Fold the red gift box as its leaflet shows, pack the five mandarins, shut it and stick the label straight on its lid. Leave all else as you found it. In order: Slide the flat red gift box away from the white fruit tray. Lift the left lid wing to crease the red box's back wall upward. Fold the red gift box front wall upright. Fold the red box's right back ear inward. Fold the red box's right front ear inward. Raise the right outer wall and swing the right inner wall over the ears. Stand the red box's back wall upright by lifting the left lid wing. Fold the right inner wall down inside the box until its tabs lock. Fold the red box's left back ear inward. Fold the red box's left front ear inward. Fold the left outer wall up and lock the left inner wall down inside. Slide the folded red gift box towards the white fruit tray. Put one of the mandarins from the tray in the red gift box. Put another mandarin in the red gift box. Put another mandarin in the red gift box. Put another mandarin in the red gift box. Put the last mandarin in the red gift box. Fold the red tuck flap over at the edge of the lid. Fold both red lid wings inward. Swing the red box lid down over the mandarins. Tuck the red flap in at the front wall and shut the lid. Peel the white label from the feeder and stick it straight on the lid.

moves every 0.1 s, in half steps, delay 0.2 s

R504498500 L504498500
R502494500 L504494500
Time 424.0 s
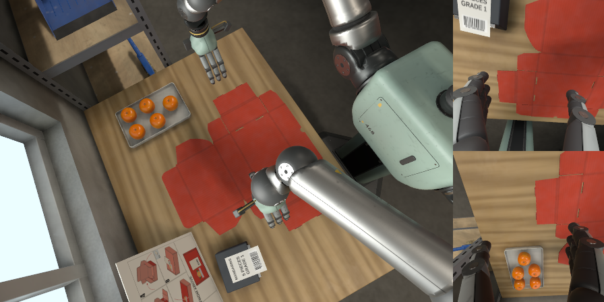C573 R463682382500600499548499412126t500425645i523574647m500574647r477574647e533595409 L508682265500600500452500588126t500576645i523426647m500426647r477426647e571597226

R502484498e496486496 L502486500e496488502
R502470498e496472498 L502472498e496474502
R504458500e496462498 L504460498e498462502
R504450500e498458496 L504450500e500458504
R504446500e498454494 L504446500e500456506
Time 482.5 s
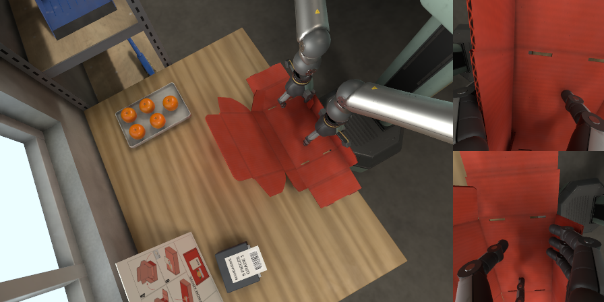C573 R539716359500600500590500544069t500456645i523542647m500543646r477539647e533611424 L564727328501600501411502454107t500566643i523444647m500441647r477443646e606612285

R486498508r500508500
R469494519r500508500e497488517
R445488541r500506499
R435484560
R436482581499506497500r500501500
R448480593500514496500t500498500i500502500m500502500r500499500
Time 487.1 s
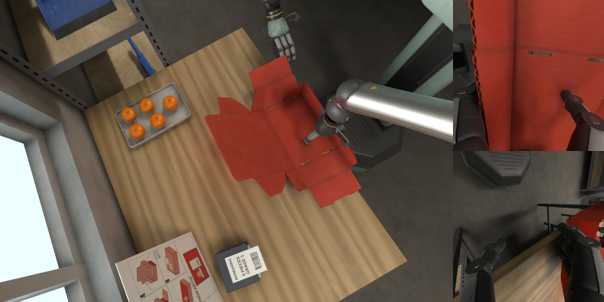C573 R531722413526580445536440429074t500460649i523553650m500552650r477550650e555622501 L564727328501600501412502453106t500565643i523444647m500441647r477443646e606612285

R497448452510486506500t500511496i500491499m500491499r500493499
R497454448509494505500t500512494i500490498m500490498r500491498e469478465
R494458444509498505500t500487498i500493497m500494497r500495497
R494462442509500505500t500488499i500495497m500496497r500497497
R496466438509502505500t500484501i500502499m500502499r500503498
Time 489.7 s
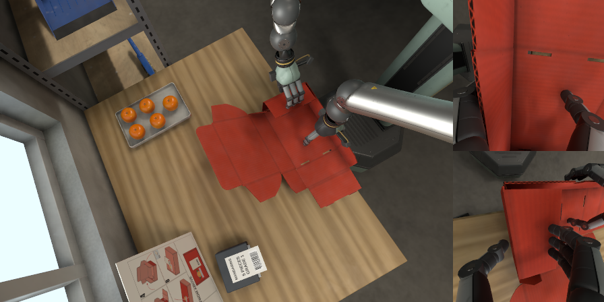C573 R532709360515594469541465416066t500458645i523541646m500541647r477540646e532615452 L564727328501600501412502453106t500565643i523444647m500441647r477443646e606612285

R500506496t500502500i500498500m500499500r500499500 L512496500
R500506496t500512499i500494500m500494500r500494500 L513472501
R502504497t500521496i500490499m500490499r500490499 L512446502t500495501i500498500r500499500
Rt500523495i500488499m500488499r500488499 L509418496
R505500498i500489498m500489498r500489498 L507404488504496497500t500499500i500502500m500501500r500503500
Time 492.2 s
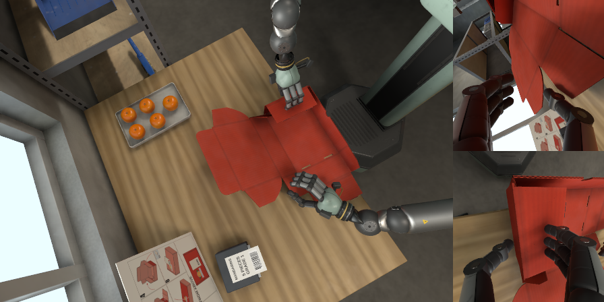C573 R532710358515594469541465416053t500464645i523537646m500535646r477536647e532615450 L533709277413512547485585450050t500535645i523467647m500467647r477467646e661657262

Rr500499500
L494504503
L484510505
L486508504
L496502503
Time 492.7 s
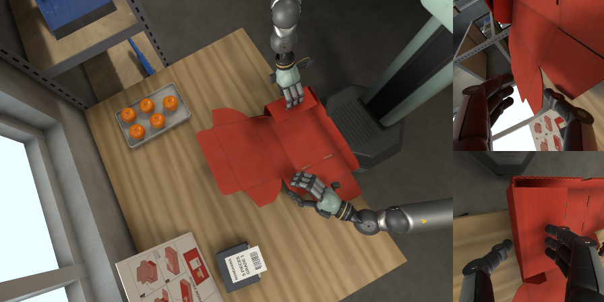C573 R532710358515594469541466416055t500463645i523536646m500536646r477536647e532615450 L531711277413512547485585450050t500535645i523467647m500467647r477467646e659658263

hold
L502498501
hold
L497500498502500497500
Ri500499501m500500501 L491500495504502493500
L484500500503502490500
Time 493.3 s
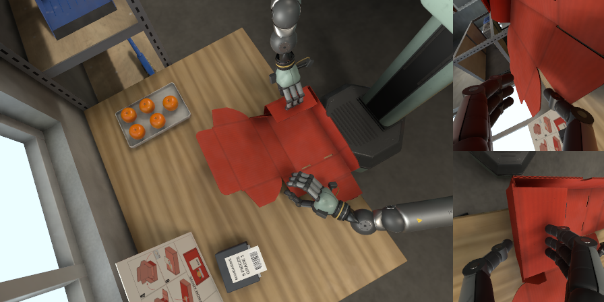C573 R532710358515594469541466416055t500463645i523536646m500536646r477536646e532615450 L530711277413512547486586451050t500535645i523467647m500467647r477467646e658659264

Rr500498501 L476500507503502490500t500499500i500501500m500501500r500501500
Rr500499500 L471496518504500493500t500495500i500505500m500505500r500504500
L473494528502500497500t500492500i500508500m500508500r500508500
L478492531t500489500i500511500m500511500r500510500
Ri500499500r500501500 L484488528497500505500t500501500i500512500m500512500r500512500
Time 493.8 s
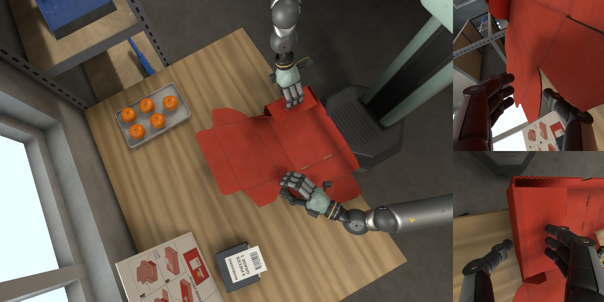C573 R532710358515594469541465416055t500463645i523536647m500536647r477535647e532615450 L524711280414517549491588454044t500533645i523470647m500470647r477470646e652658265

Rr500501500 L497482526490504515500i500512500m500512500r500512500
Ri500499500m500499500 L511476522484506525500t500497499i500500499m500500499r500499500
Rm500499499 L523470520478506536500t500485496i500501498m500501498r500500498
Ri500500499 L533466518473508544500t500472492i500505497m500505497r500504497
L539466520470510545500t500466486i500512495m500512495r500512495
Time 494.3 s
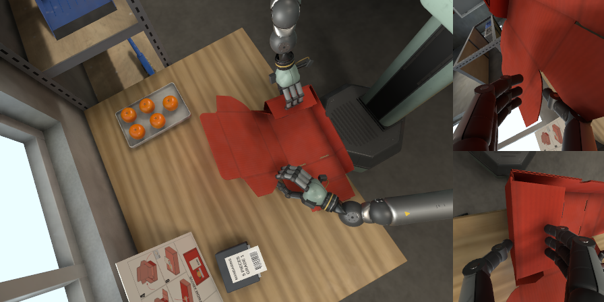C573 R532710358515594469541465416054t500463645i523534647m500535647r477535647e532615450 L524706286414508550474579444032t500530645i523481646m500481646r477479646e653659265

Ri500501500 L541470521469508544500t500474488
Ri500502500 L543474522469508544500t500481491i500511497m500512497r500512497
L546478524469508543500t500487495i500508499r500513497
L547484526470506541500m500510498
Ri500501501m500501501 L549488527469504540500t500487495i500508498m500511497r500511497e509504500
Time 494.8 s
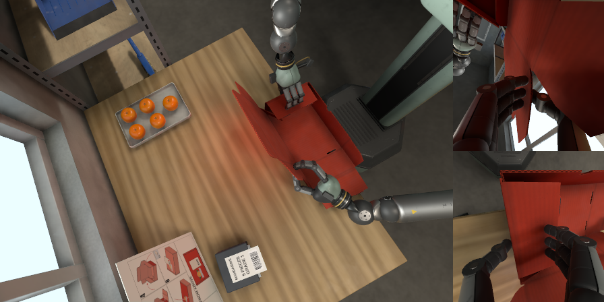C573 R532710358515594469541465416055t500462645i523535646m500535646r477536646e532615450 L535698290419488558443542429000t500507638i523491643m500490643r477488643e659661265

L547494526469502540500t500487495m500510497e505504503
Rt500502499 L544496524470502538500t500488495m500509497r500508497
L537500520477502529500t500491496i500507497m500508497r500506498
Ri500499500 L525500516485502519500t500494498i500506498m500505498r500503499
L512500511491502511500t500497500i500504499m500503499r500501501
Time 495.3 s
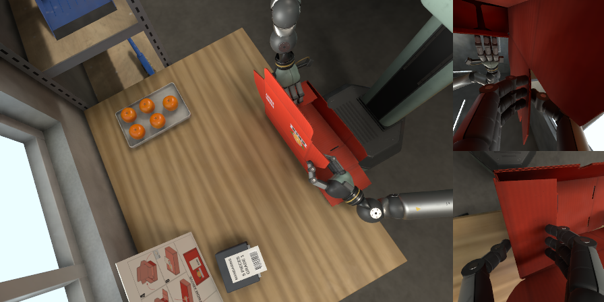C573 R532710358515594469541466416057t500461645i523536647m500536647r477536647e532615450 L547697296426478564434501424000t500507640i523491644m500491644r477491644e662662265

Rt500503500m500499500 L504500509t500499501m500502499r500499501
Rt500504500 Lt500500501i500503499m500501500r500498501
Lt500501501i500501499m500499500
Lt500503501i500499500m500497501r500497501
Rt500505500 Lt500503501i500498501r500497501
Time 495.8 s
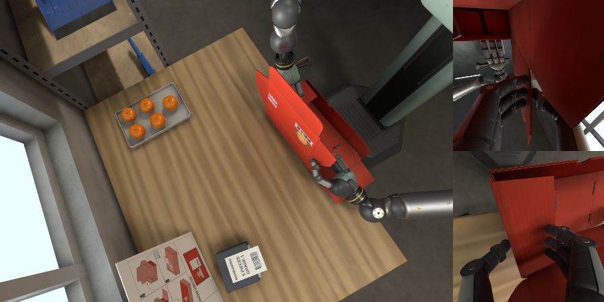C573 R532710358515594469541466416058t500461645i523536647m500536647r477536647e532615450 L549697296428477565434494425001t500511642i523492644m500492644r477490645e663662265

Lt500502501i500499501m500498501r500499501
Ri500498500m500498500 L499498502t500500501m500500501
Rm500498499 Lt500498500i500500501
Lt500498500
R502500501t500500499i500500499m500500499r500501500 Lt500496499i500501500m500502500r500502500
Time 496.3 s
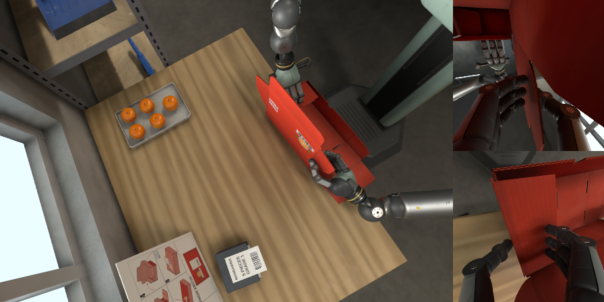C573 R532710358515594469541466416053t500464645i523536647m500535647r477536647e532615450 L549697297428477565434495425006t500513644i523489646m500489646r477488646e662662265

R503504502507494504500t500498500i500502500m500503500r500503500 L502498501t500487494i500506497m500507497r500506497
R505510503516488509500t500501500i500498500m500500501r500499500 L504498500t500478488i500512495m500512495r500512495
R508520502526486515500t500500501 L502498501t500477486i500514494m500512494r500512494
R510526503532486520500t500502500 Li500516493m500513494r500510496
R508530502534490521500t500505500i500495500m500495500r500495500 Lt500479488i500517493r500508497
R503530504530496519500i500495500m500495500r500495500
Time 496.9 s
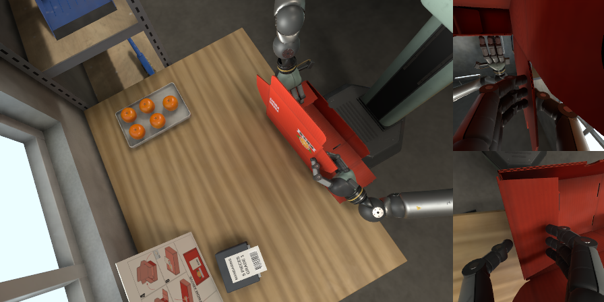C573 R533713359509598483550481416054t500464645i523536647m500536647r477536646e532612437 L549697297428477565434495425000t500508642i523490645m500492645r477495643e663662265

R500526504524498515500t500503500i500499500m500498500r500499500
R500520504518500512500t500504499i500499500m500499500r500499500
R499516506516500509500t500506499i500497500m500497500r500497500
R499512506510500506500
R499508506506500506500
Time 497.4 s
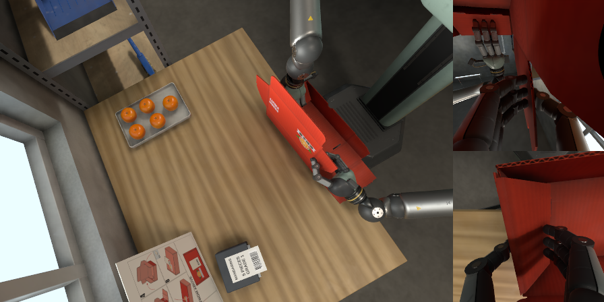C573 R533720359496600506554507416046t500469645i523533647m500533647r477533646e534613419 L549697297428477565434495425000t500508642i523490646m500493645r477495644e662662265

R499504506t500504500i500496500m500496500r500497500
R498502508498500499500r500497500
R497502510494500494500t500503500i500496500r500496500
R497500510483500489500t500503499m500496499
R496498511473500483500t500503499i500496499m500496499r500496499e483502580
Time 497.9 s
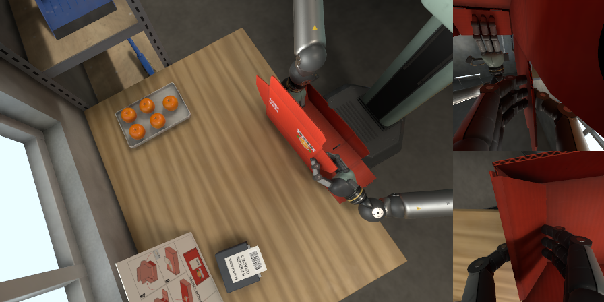C573 R533721360494599508554510417037t500475644i523529647m500529647r477530646e534614420 L549697297428477565434495425000t500508642i523490646m500493645r477495644e662662265

R495496513467500477500i500496499m500496499e485510597
R495494513463500475500e490520604
R496492511462500474500t500502500r500497500
R496492511463500477500t500503500i500497500m500497500r500496500
R496494511470500481500t500504500m500496500
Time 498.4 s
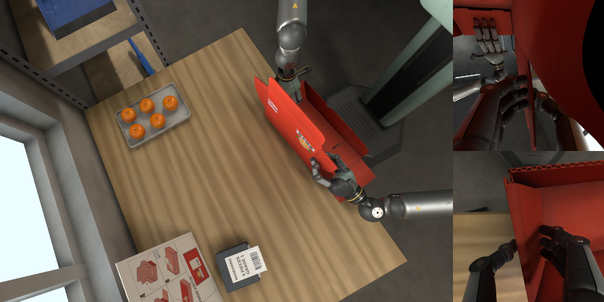C573 R532721362512598481553478418032t500477643i523526646m500527646r477527646e531617444 L549697297428477565434495425000t500508642i523490646m500493645r477495644e663663264

R497496510480500487500t500505499i500496499m500495499r500495499
Rt500506499i500495499m500494499r500494499
R501498503502500501500t500506499i500494499m500494499r500493499 Lt500480489r500509496
R502500501513500510500t500507498i500494499m500494499r500493499
R504502497524500518500t500508498i500494499m500493499r500492499
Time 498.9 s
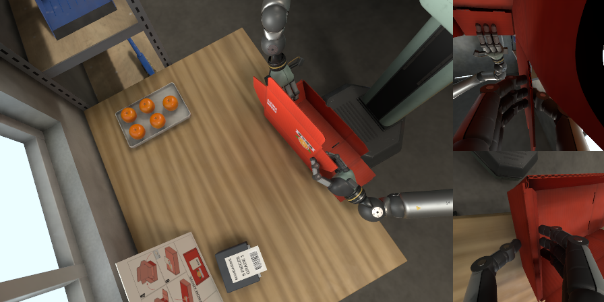C573 R531720363523591464549457424027t500480643i523524646m500525646r477526646e532621454 L549697297428477565434495425000t500508642i523490646m500493645r477495644e663663264

R505504496538500526500t500508497i500494499m500493498r500492498
R506506494549500532500t500509497i500494499m500493498r500493498e501466366
R507508492552500534500t500509497i500495499r500494498
R504510493550502533500t500510496r500494499
R504512497540502527500t500512496
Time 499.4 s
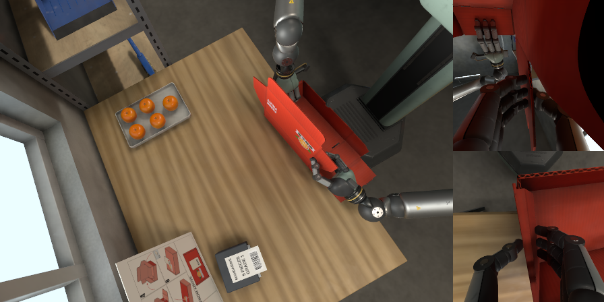C573 R531721363503600495555494417018t500483643i523518645m500519645r477520645e533613428 L549697297428477565434495425000t500508642i523490646m500493645r477495644e662662265

R502512501530500521500t500514494m500496500e535498400 Li500517492
R500512504517500511500t500517493e525492434
R497510505509502505500e515496465
Rt500520491i500496500m500495500r500493499e508502482
R500510509t500519492i500493498m500492498r500491498
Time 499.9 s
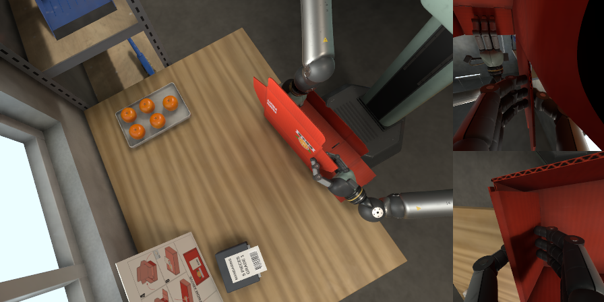C573 R532721361485597521553526419021t500480645i523518645m500519645r477520645e539610407 L549697297428477565434495425000t500508643i523490646m500493645r477495644e662662265

hold
Rt500520491i500492498m500491498r500490498
R500510509503502499500
R500508509494502494500t500522490i500491498m500490498r500489498 Li500517492r500510495
R499506511484500487500
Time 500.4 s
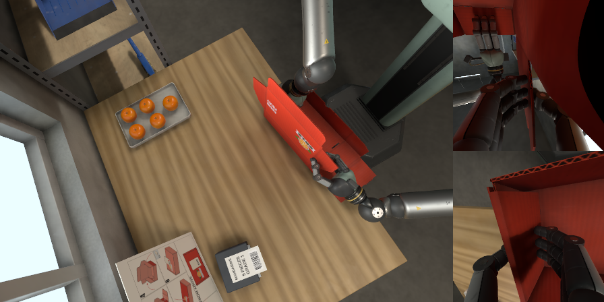C573 R532722361485597521553525419021t500480645i523518645m500519645r477520645e539610407 L549697297428477565434495425000t500508643i523491646m500493645r477495644e662662265

R498504512470500476500t500523489i500491497m500489497r500488497
R498500512456500469500
R500496512445502463500t500522490i500488496m500487496r500486495
R500492509442500461500i500486495m500485494r500484494e489534652
R499490506443500463500e503536630
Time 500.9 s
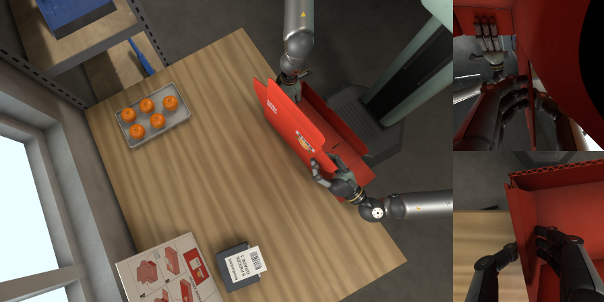C573 R531721363508599488554486417013t500487641i523517645m500517646r477518646e532613436 L549697297428477565434495425000t500509643i523491646m500493645r477495644e663662265

R498488503449500469500t500517493i500486495m500486495r500486495
R498490503461500476500t500516493i500488495m500488496r500489496
R499492502476500486500i500487495m500487495r500488495
R500496500t500516493i500486494m500486494r500486494
R501498498503500502500
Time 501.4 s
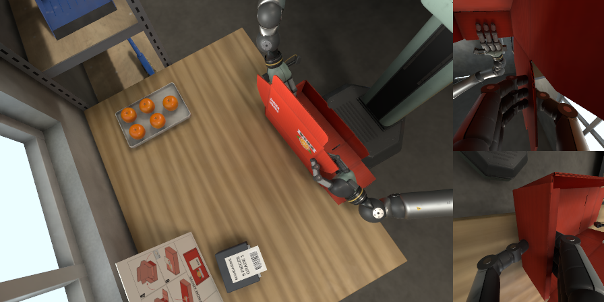C573 R531719364531582452545443431004t500492640i523513645m500514645r477514646e534622461 L549696296428477565434495425000t500509643i523491645m500493645r477495643e663662265

R505498496520500513500 L502502505
R506500494535500524500
R508504490549500532500
R508506490558500539500e497454349
R508506490564500542500
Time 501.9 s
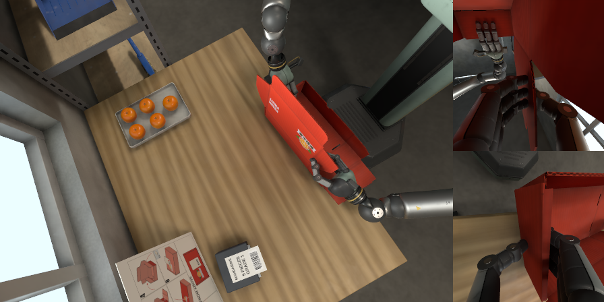C573 R531721363518595473552468420004t500490641i523512645m500512645r477512645e532616448 L549697297428477565434495425000t500509643i523492645m500493645r477495644e663662265

R504506493558500539500m500489495r500490496
R503508495548500533500
R499508497535502524500t500520489i500490495m500491496r500492497
R497508501520502513500
R496506503508500507500
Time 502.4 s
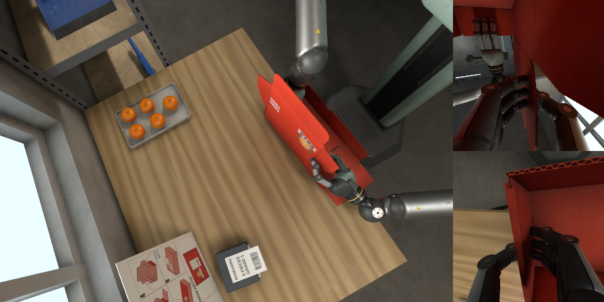C573 R532722362488597519553523418004t500487643i523509643m500509643r477509643e538611409 L549697297428476565434495425000t500509643i523492645m500493645r477495644e662663265

Rt500523488i500492497m500493497r500494498
hold
hold
R497504505497500498500t500516492i500494498m500495498r500496499
R496504507488500493500t500505498i500498499m500498500r500499500
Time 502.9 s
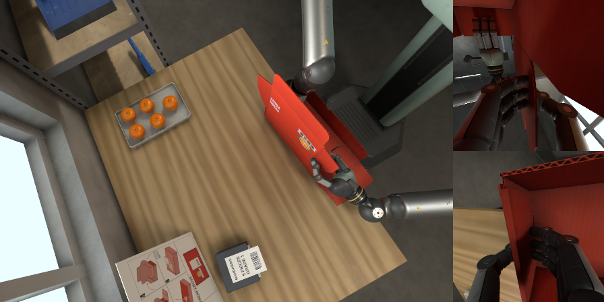C573 R532722362486597522553526419004t500487643i523509643m500509643r477509643e539611407 L549697297428477565434495425000t500509643i523492645m500493645r477495644e662663265

R495504509480500487500t500499500i500501500m500501500r500501500 Lm500512495r500511494
R495504509474500485500
R496498511468500496500t500499500m500501500
R502488513465500510500e482492593
R508474514457502531500e488490599
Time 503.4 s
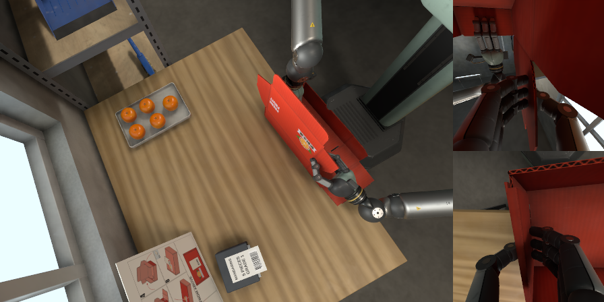C573 R532722362494600501554504416008t500485644i523510643m500511643r477511643e533611425 L549697297428477565434495425000t500509643i523492645m500494645r477495643e662663265

R516464513451504546500e494500597
R520460513448504553500e498512586
R519462511450504552500t500498501i500505503m500505503r500507503
R514472508462504540500t500498501i500502503m500502503e503548565
R507484508476502528500r500507503e508552564
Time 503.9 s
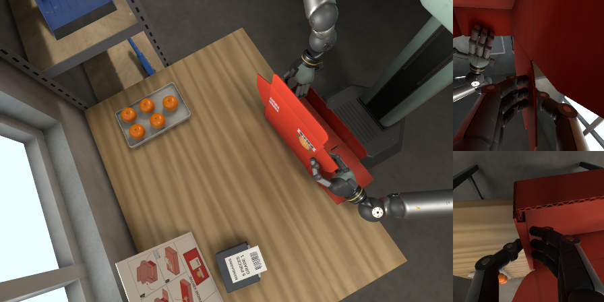C573 R535713364456581461554488416010t500484644i523511644m500512644r477512643e532613449 L549697297428477565434495425000t500509643i523492645m500494645r477495643e663663265

R502494505487502516500i500498501m500498501e508534539
Ri500496501m500497501
R503502499i500496500m500496500
R502504501i500495500m500496500
R502508501i500494500m500495500e502512505
